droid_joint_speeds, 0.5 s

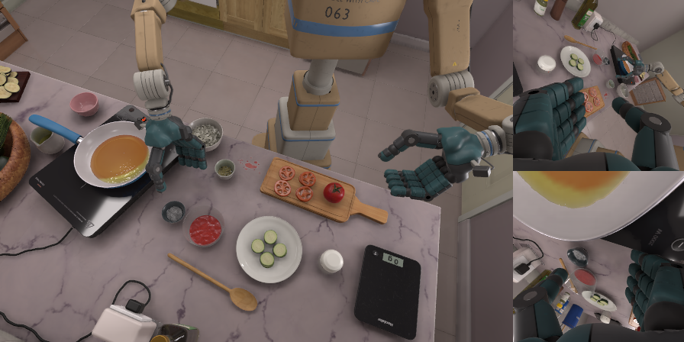R joints -12 71 101 -106 50 36, 469 -531 97, 51 12 -85, -76 53 -37, 118, tips 0 -74 180, 43 70 184, 14 70 184, -14 70 184, -43 70 184. L joints 38 17 88 79 -96 90, 574 42 274, 3 -87 -50, -58 -42 70, 52, tips 0 40 180, 43 -38 183, 14 -38 183, -14 -38 183, -43 -38 183. Torso joints 653. Camera 897 -348 879, -47 7 -88, 6 100 5

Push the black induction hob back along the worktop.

[-0.01, 0.01, 0.00, 0.02, -0.01, -0.01, 0.22, 0.000, 0.000, 0.000, 0.000, 0.002, 0.000, 0.000, 0.000, 0.000, 0.000, 0.000, 0.000, 0.000, 0.000, 0.000, 0.00, 0.00, -0.02, 0.00, 0.00, -0.01, 0.67, 0.000, 0.000, 0.000, 0.000, 0.000, 0.000, 0.000, 0.000, 0.000, 0.000, 0.000, 0.000, 0.000, 0.000, 0.000, 0.000]
